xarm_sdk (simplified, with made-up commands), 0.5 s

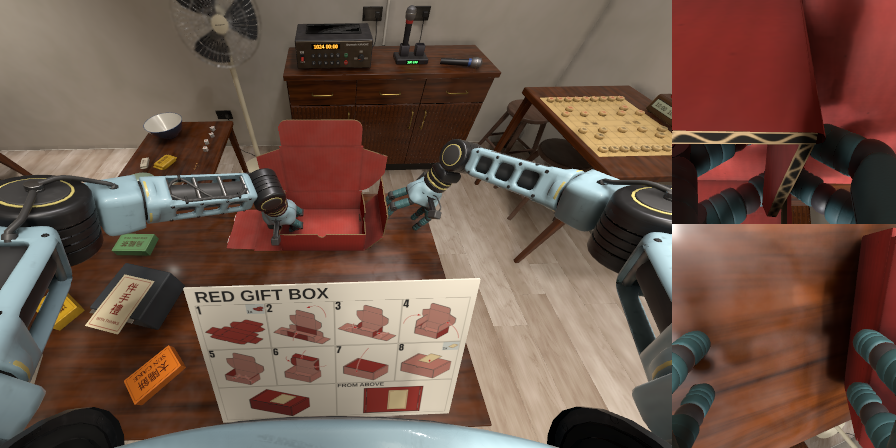R 570 -178 54, 0 41 -91, 1 91 41, 83, tips 19 -51 131, 19 49 132, -19 49 131, -19 -54 131. L 573 139 21, 34 -1 -94, 1 100 -1, 0, tips 18 0 127, 19 -13 127, -19 -5 121, -19 8 122. Base. Head 0 53. Camera 125 -2 606, 60 0 -80, 0 -100 0
right.set_servo_cartesian([570.3, -178.0, 54.2, 155.5, -0.2, 179.5])
right.set_gripper_position(633)
right.move_thumb(18.7, -50.8, 131.2)
right.move_index(18.6, 48.5, 131.7)
right.move_middle(-18.6, 48.9, 131.4)
right.move_ring(-18.6, -53.5, 131.4)
left.set_servo_cartesian([573.3, 139.0, 20.7, -179.4, 19.7, 179.8])
left.set_gripper_position(0)
left.move_thumb(18.0, -0.2, 126.7)
left.move_index(18.6, -12.9, 127.0)
left.move_middle(-18.6, -5.5, 120.9)
left.move_ring(-18.6, 8.4, 121.6)
base.move(0.0, 0.0, 0.0)
head.move(-0.1, 52.8)

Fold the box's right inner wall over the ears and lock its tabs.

right.set_servo_cartesian([572.4, -114.1, 66.8, 136.3, 0.0, 179.1])
right.set_gripper_position(511)
right.move_thumb(18.7, -41.3, 126.1)
right.move_index(18.6, 40.2, 124.7)
right.move_middle(-18.6, 39.7, 123.2)
right.move_ring(-18.6, -46.3, 130.4)
left.set_servo_cartesian([574.5, 140.8, 11.3, -179.9, 20.0, 179.6])
left.move_thumb(18.7, -15.5, 117.3)
left.move_index(18.6, 10.0, 115.8)
left.move_middle(-18.6, 3.9, 116.4)
left.move_ring(-18.6, -3.2, 115.1)
base.move(-0.1, -0.1, 0.0)
